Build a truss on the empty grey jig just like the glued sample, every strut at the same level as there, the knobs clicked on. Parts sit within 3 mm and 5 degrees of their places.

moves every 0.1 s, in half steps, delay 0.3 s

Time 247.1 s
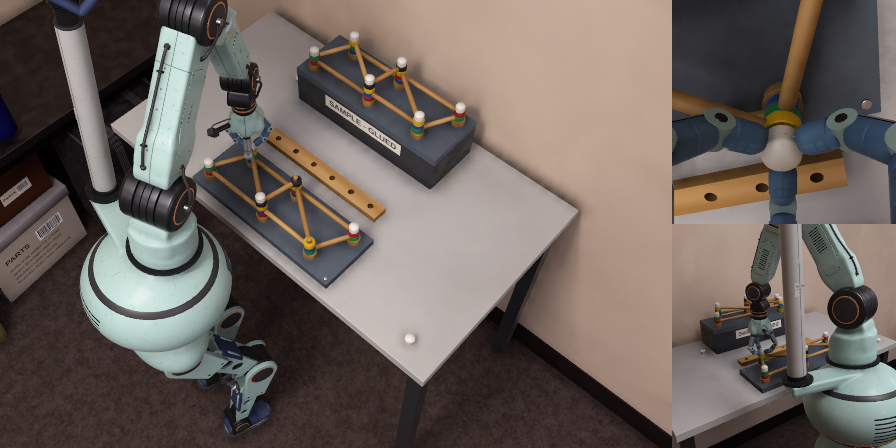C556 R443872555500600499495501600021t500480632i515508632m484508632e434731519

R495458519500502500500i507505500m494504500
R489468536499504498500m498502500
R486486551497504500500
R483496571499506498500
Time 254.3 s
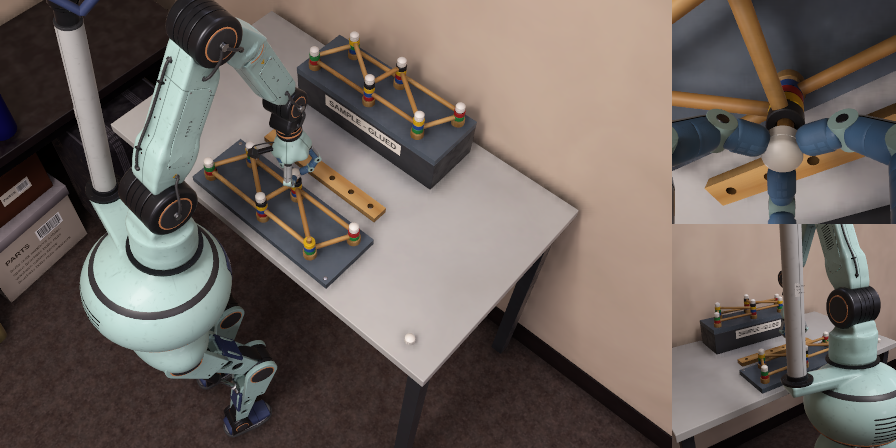C556 R472865529504600496521503598018t500482631i515508632m485507631e441726501

R500512500
R500512500
R500512500t500515491i477486476m524490480
R500510500
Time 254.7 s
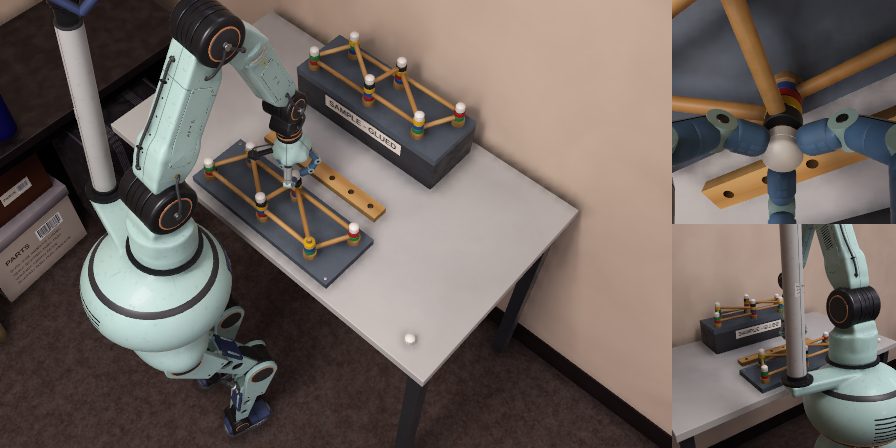C556 R472867529504600496521503598018t500482631i515508632m485507631e443727503

R500508500
R500510500
R500500500
hold
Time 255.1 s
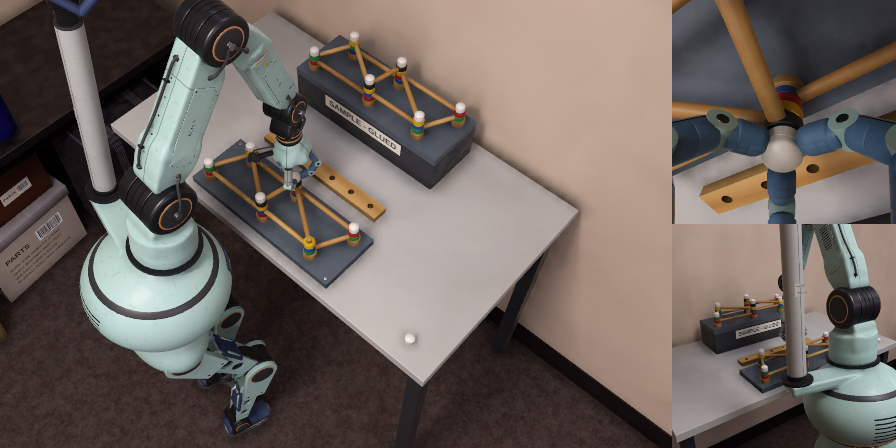C556 R472869529504600496521503598018t500482631i515508632m485507631e444728504

hold
hold
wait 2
R500498500t500511494i483489484m518492487
Rt500503498i494496496m506497497
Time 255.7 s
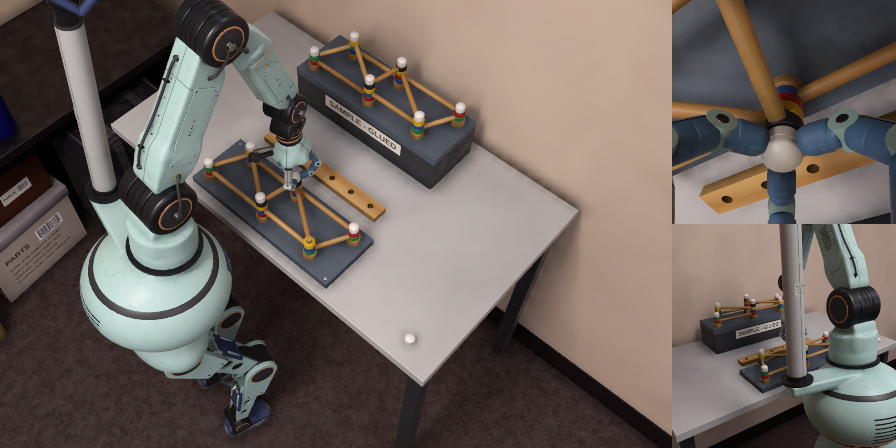C556 R472869529504600496521503598018t500482631i515508632m485507631e444728504

R500498500t500499500i501501500m499500500
R500498500t500496500i503502500m497502500
R500494500t500495500i505503500m494503500
R500486500t500487501i512507500m488508500
R504472495t500490502i510506501m490507501
R507462487t500494501i507504501
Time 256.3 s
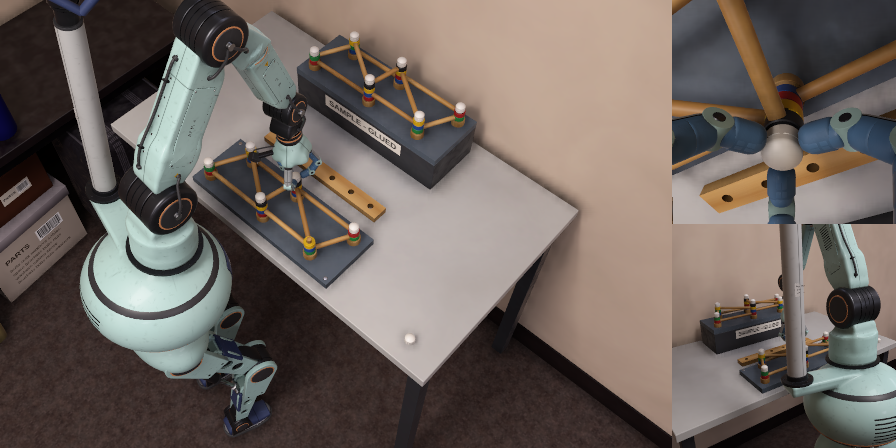C556 R472869529504600496521503598023t500479631i517509632m483508632e444728504

R515466476m498502501
R522476466501500502500
R530486454
R538494444
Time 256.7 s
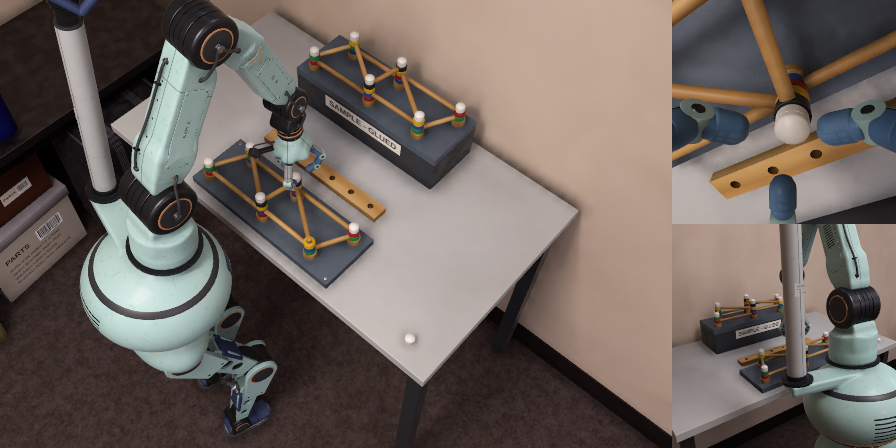C556 R473862527504600496521503598045t500469633i527515633m473515632e440725499

R546498432
R552500423
R553500417500500500500
R554500416
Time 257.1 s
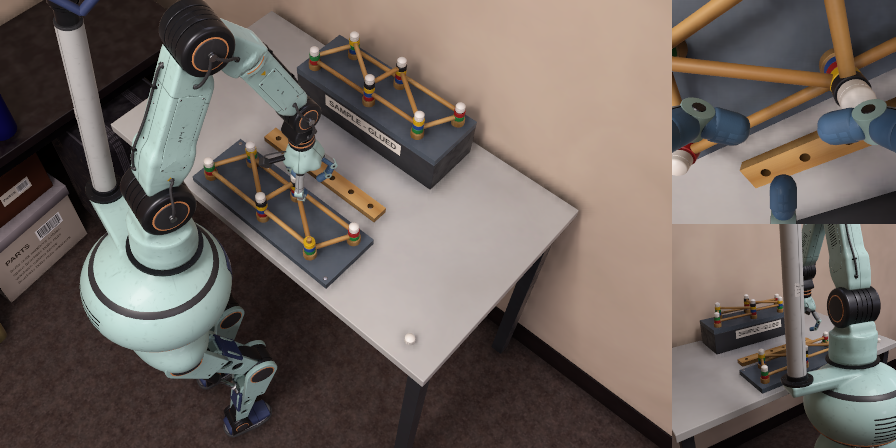C556 R481860516503600498521502598045t500469633i527515633m473515633e440723494

R554502416
R556502415498500501500
R557502416
R554506419
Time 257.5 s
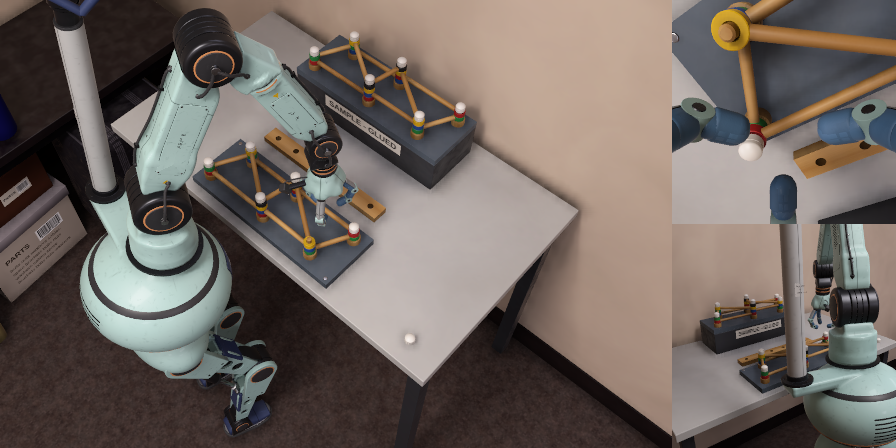C556 R493860498503600499521501598045t500469633i527515633m473515633e444724488

R554510416500500500500
R555516418
R555522418
R555528418
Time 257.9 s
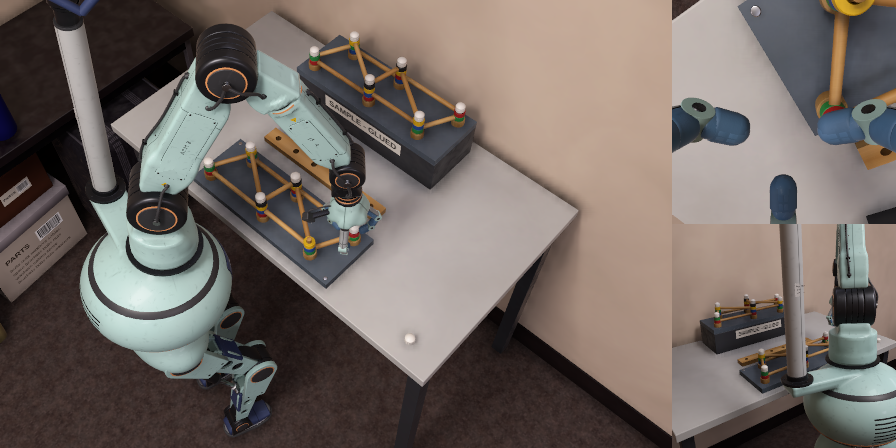C556 R506861480501600499521500598045t500469633i527515633m473515633e452727482

R555534418498500501500
R555540418
R554544419500502500500
R552550420
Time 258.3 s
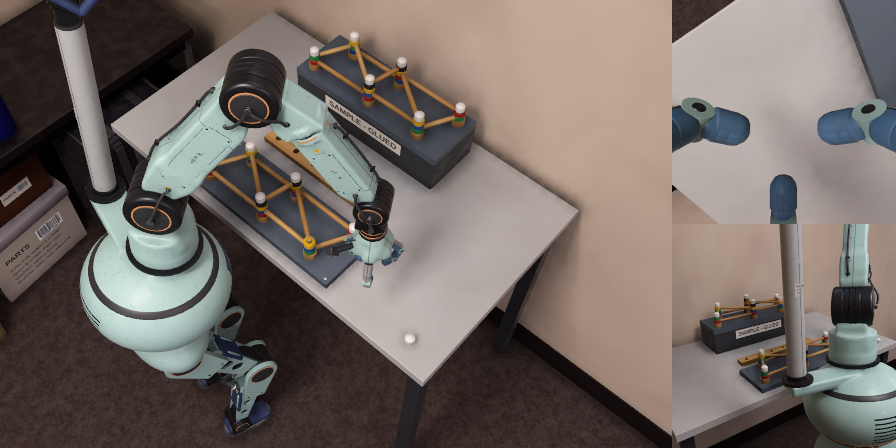C556 R518866462501600500521500598045t500469633i527515633m473515633e463733474

R548552428
R542550440
R534544452
R527538462500500500500
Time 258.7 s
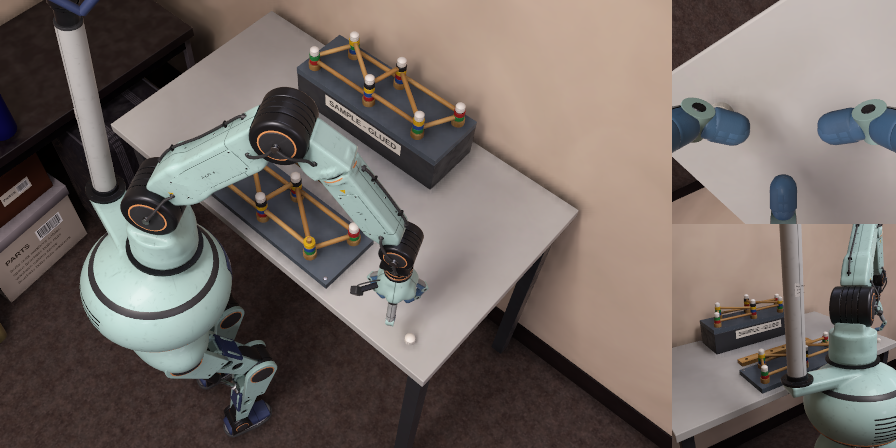C556 R530876445500600501522499598045t500469633i527515633m473515633e476745463

R516530475
R509524486
R505514494
R502508499
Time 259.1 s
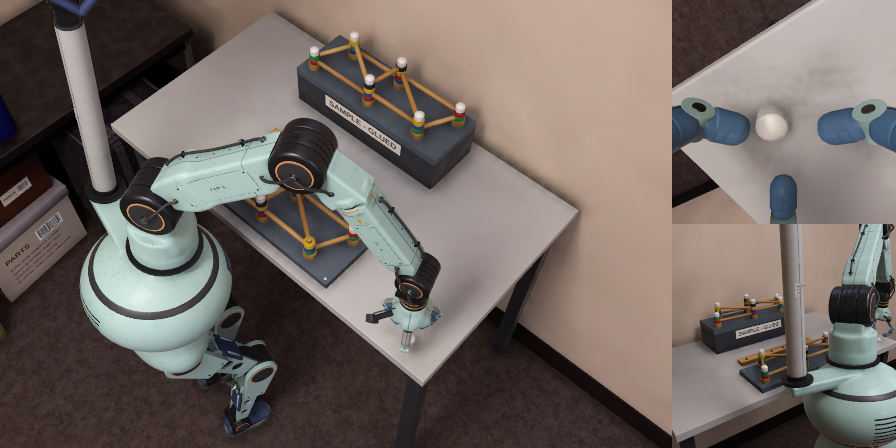C556 R537885435499600501522499598045t500469633i527515633m473515633e484756456

hold
hold
hold
R500512500498498501500t500510500i489494500m511494500
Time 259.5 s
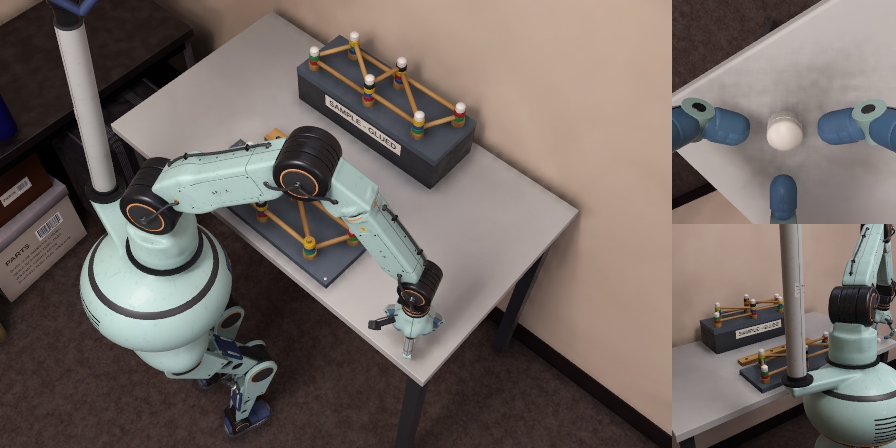C556 R538888433499600501522499598045t500469633i527515633m473515633e486760454

R501524502497498500500
R501524502t500512500i489494500m511494500
R500516500t500510500m505497500
R500508500t500508500i495497500m505497500
Rt500499498i495497497m505497497
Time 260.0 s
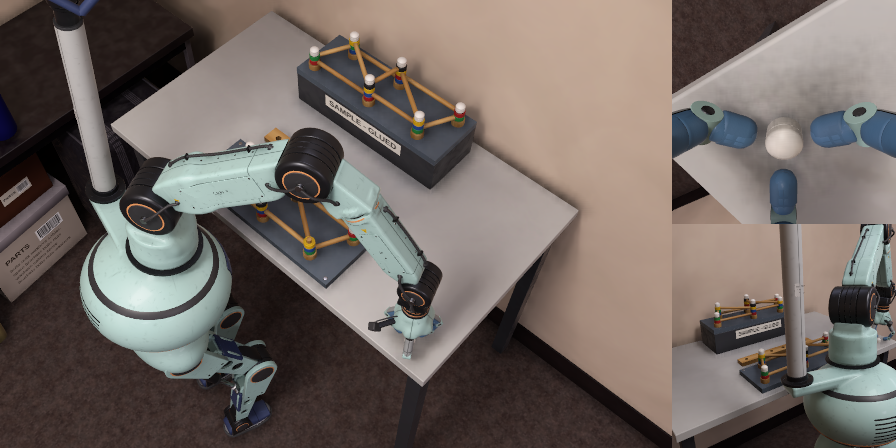C556 R538891433499600500521500598031t500476633i520511633m480511633e487761454

Rt500505493i485491488m516491488
Rt500512488i477487478m524487478
Rt500516488i475487478m525487477
Ri476488479
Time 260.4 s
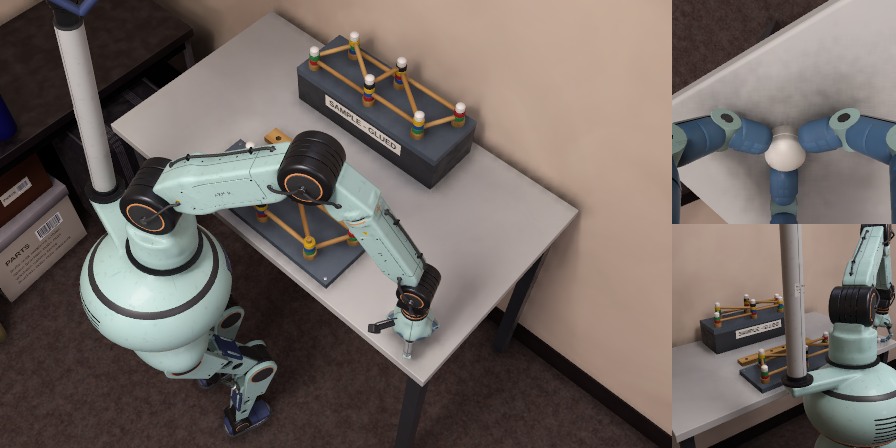C556 R538893433500600500521500598020t500483633i516509634m484509634e487762454

R500496500
R500490500
R497476502
R492460509
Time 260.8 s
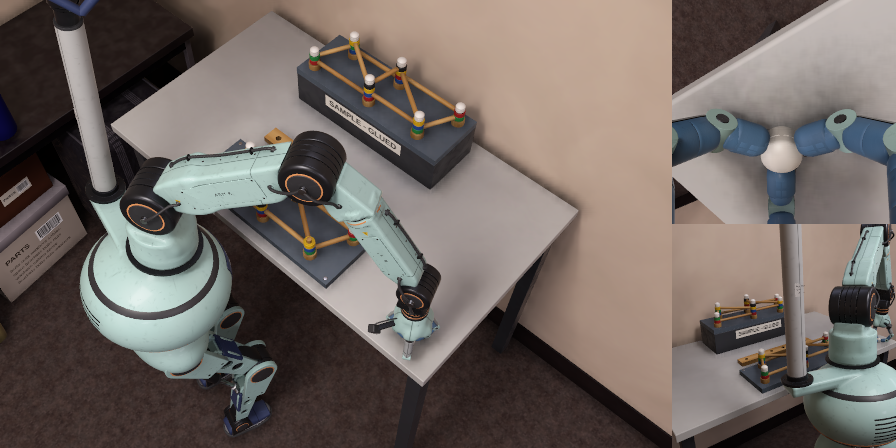C556 R538893433500600500521500598018t500482631i514508632m484507632e488763454

R480444520
R469432531
R456430544
R441436558
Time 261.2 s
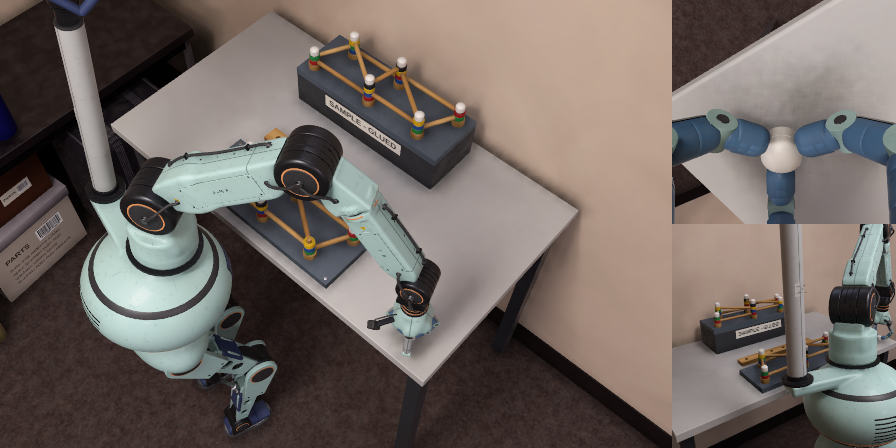C556 R537888434500600500521500598018t500482631i514508632m484507632e485759455

R431448565
R428458570501502502500
R426472574
R424484575
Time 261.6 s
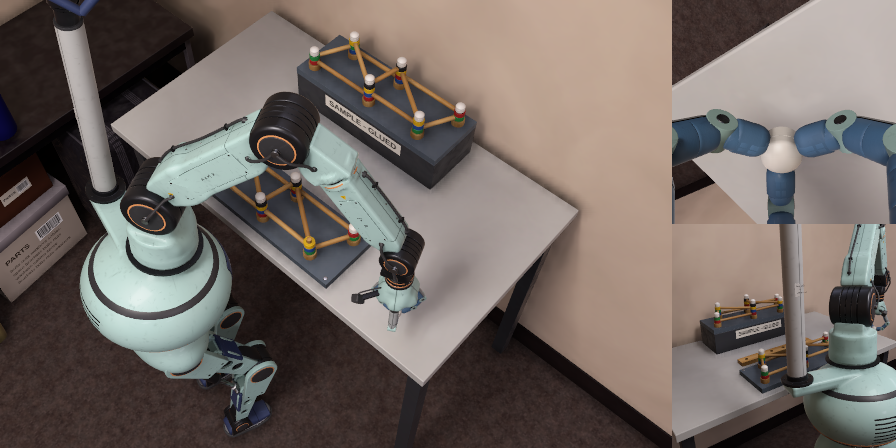C556 R528873443500600499521501598018t500482631i514508632m484507632e475744462

R425494573i478486479m526489477
R425498573
R426500574
R426500574
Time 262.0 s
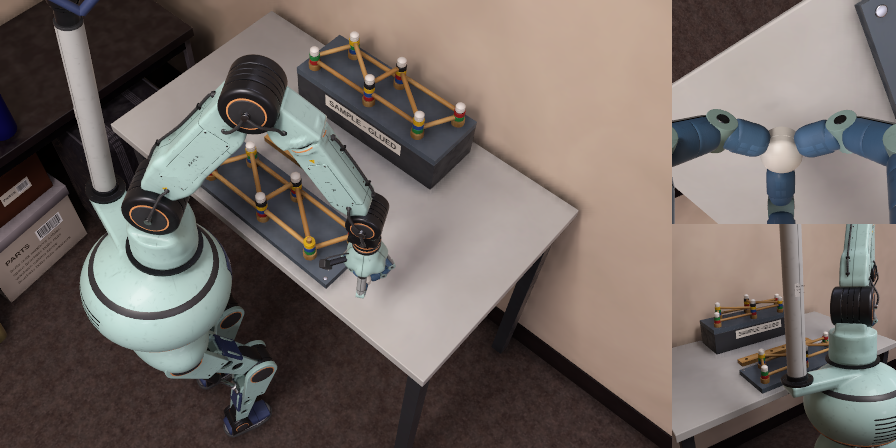C556 R511866459500600499522501598018t500482631i514508632m484507632e462732472

R433500567
R439500559
R451502548
R462504536
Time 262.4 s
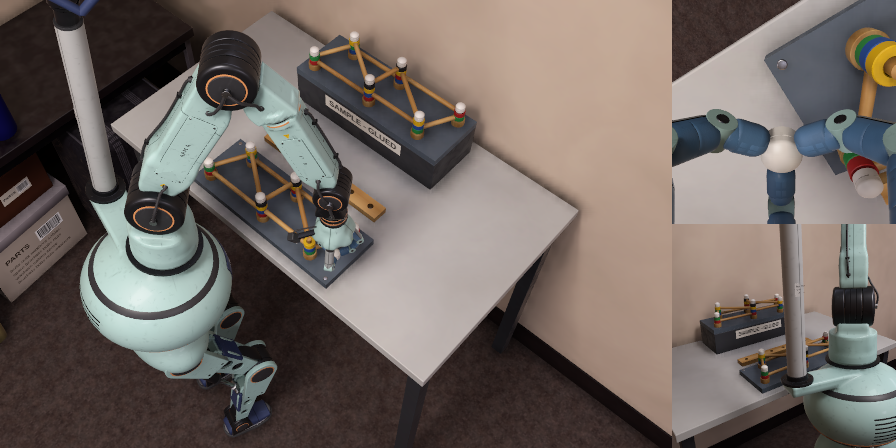C556 R494866475500600499522501598018t500482631i514508632m484507632e453727479

R478508524
R490514513
R498514504503500500500
R500506500
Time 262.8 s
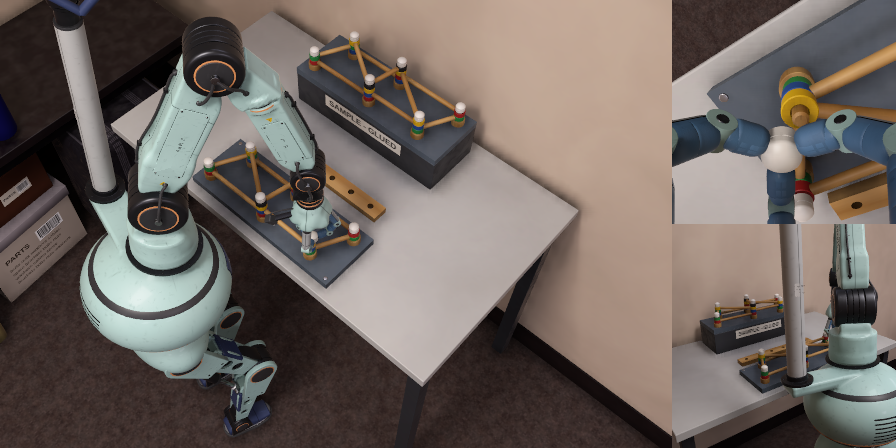C556 R482866485500600499522501598018t500482631i514508632m484507632e447724484

hold
hold
Rt500515490m527490476
R500502500
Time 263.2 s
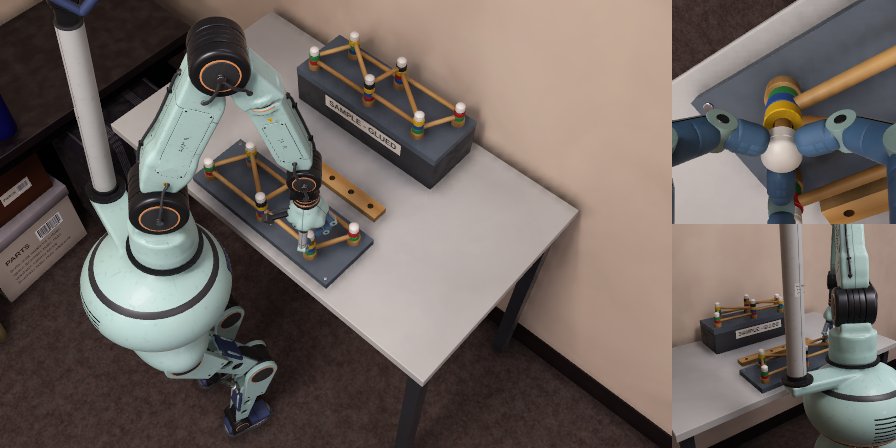C556 R481869487500600500522500598018t500482631i514508632m484507632e449725484

R498504501
R498508501500500503500
R498510501
R501510502500500500500
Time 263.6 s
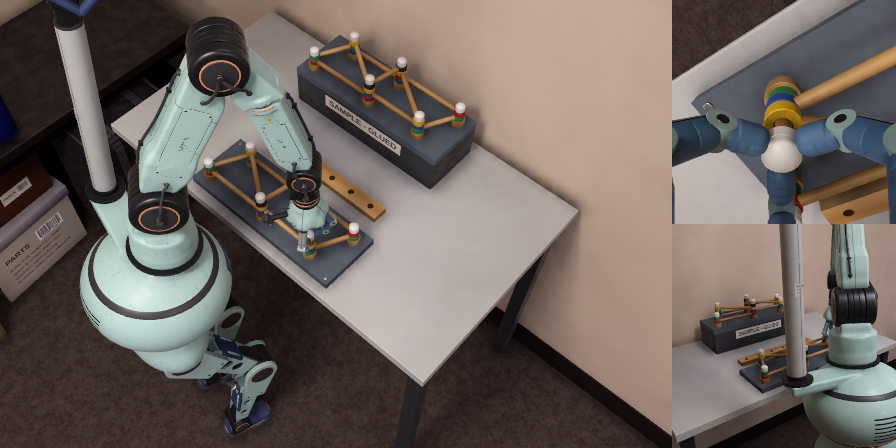C556 R481869487500600500522500598018t500482631i514508632m485507632e449725484

R500510500
R500512500
R500512500
R500510500
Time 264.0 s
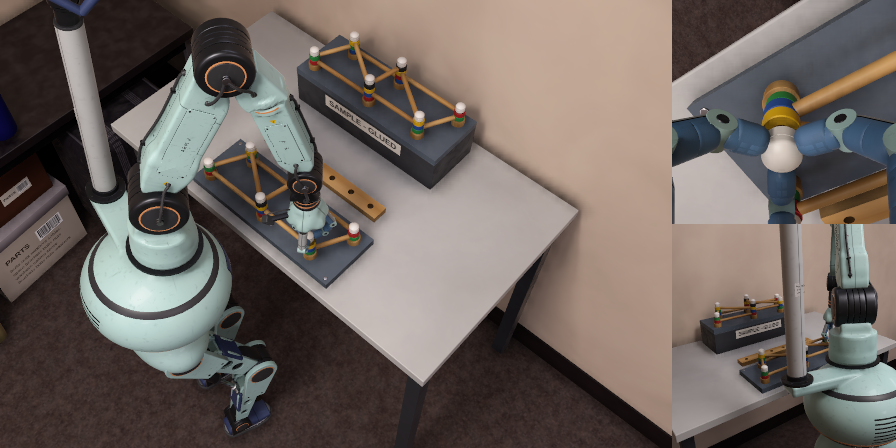C556 R481871487499600500522500598018t500482631i514507632m485507632e451726485

R500510500
R500500500
hold
hold
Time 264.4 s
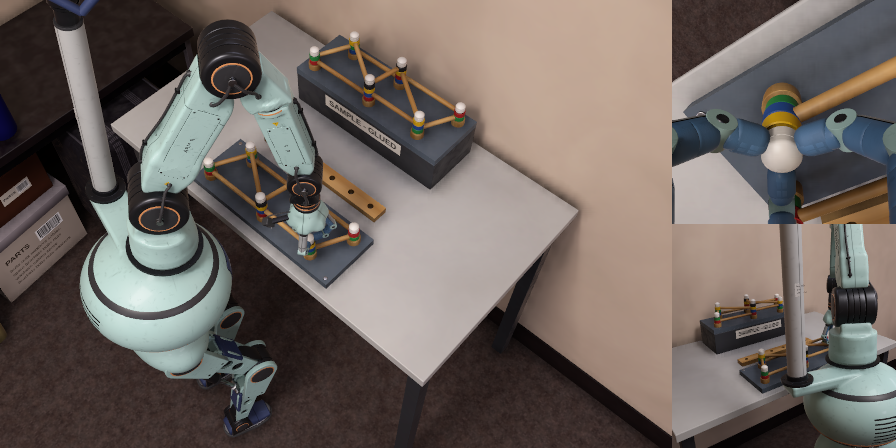C556 R481873487499600500522500598018t500482631i514507632m485507632e453728485

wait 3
R500498500t500511493i482489485m521491484
Rt500504498i493496496m508497496
R500498500t500499500i501500500m499500500
R500496500t500497500i503502500m497502500
R500490500t500495500i504503500m496503500
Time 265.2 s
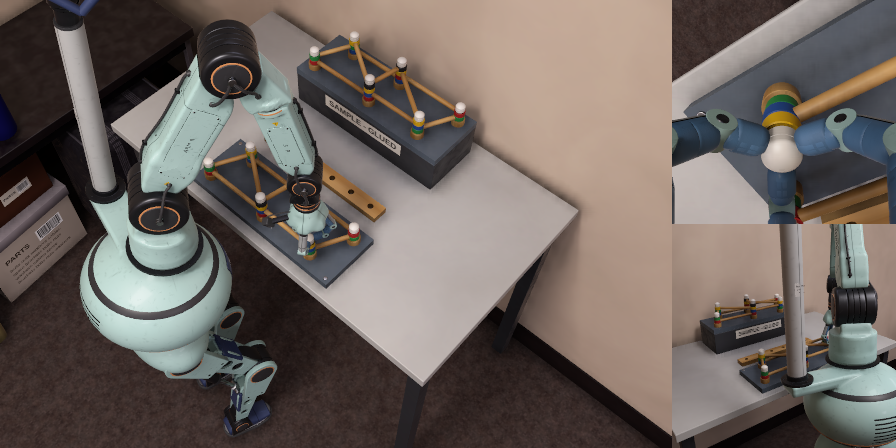C556 R481872487499600500522500598018t500482631i514507632m485507632e453728485

R500478500t500486502i512508500m488508500
R500452500t500490501i511507500m490507500
R497428500i508505500m493505500
R494416499i503502500
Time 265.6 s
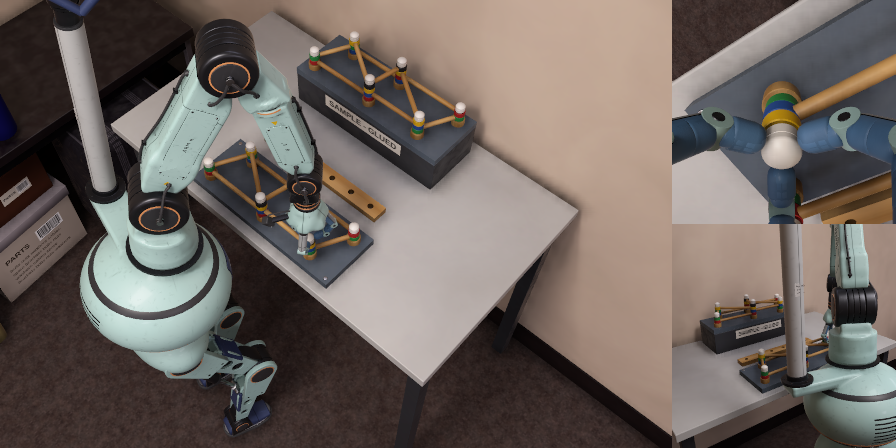C556 R481871487499600500522500598024t500479631i517509632m482509632e452727485

R492408499
R482412496
R474424495
R470444497
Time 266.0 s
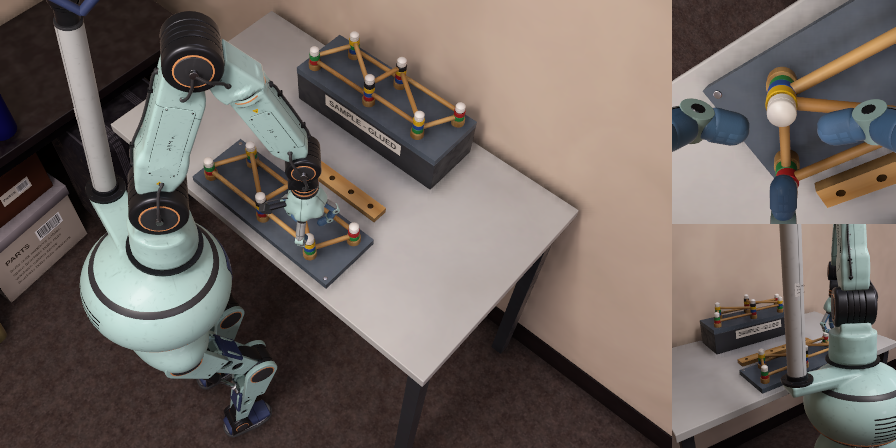C556 R480857487499600500522500598046t500469632i527515632m473515632e436720482

R470468497
R480490497
R489504498
R494508499
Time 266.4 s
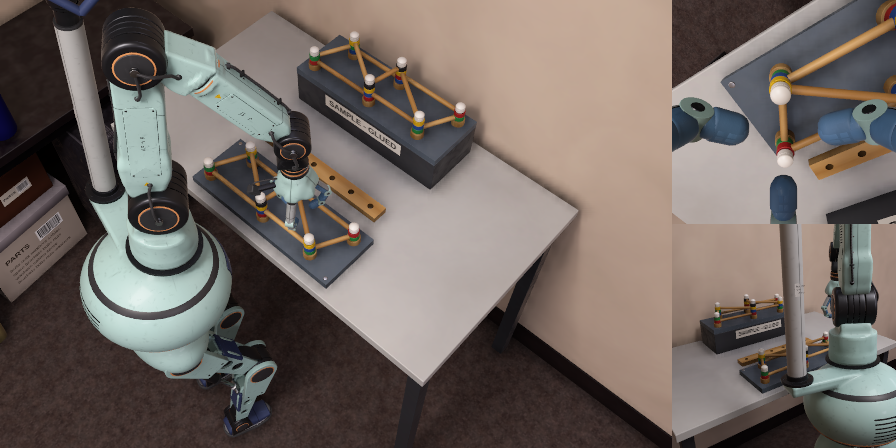C556 R475841486500600500522500598046t500469632i527515632m473515632e415716479

hold
hold
hold
hold
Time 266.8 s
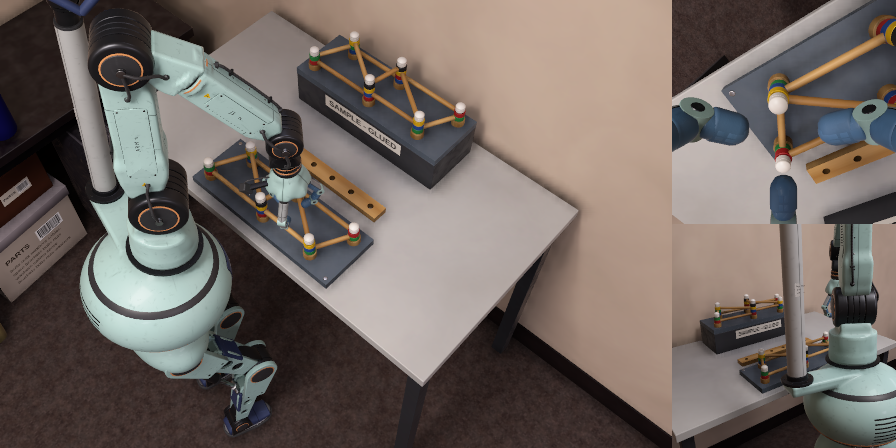C556 R472840486499600500522500598046t500469632i527515632m473515632e412716479

hold
hold
hold
hold
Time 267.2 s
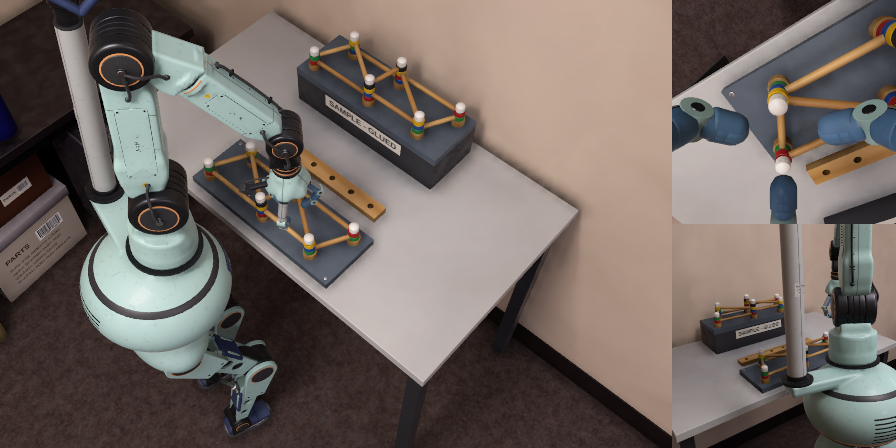C556 R472840486499600500522500598046t500469632i527515632m473515632e412716479

hold
hold
hold
hold
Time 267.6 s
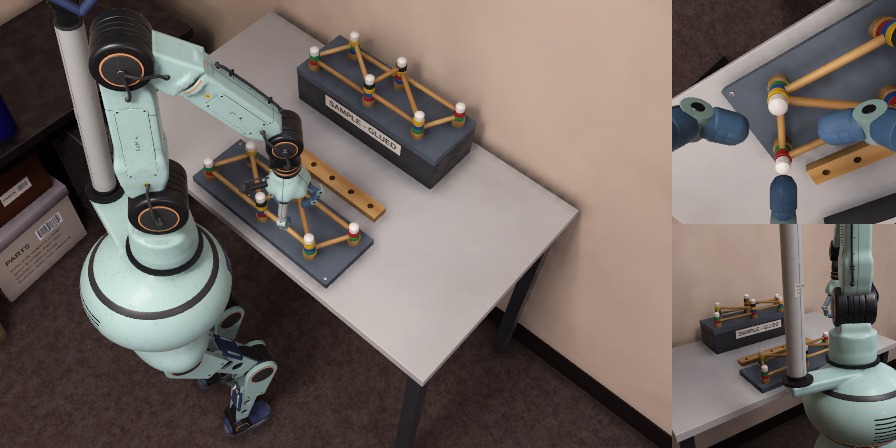C556 R472840486499600500522500598046t500469632i527515632m473515632e412716479

done
